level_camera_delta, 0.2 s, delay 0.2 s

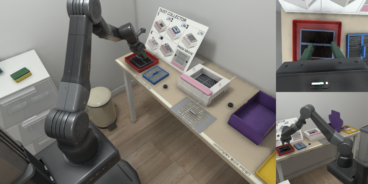R -24 690 1010, 31 91 26, 68 -3 -73, 54. Camera 765, -5 72 70, 100 7 0

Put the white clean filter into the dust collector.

R529496451489431507503
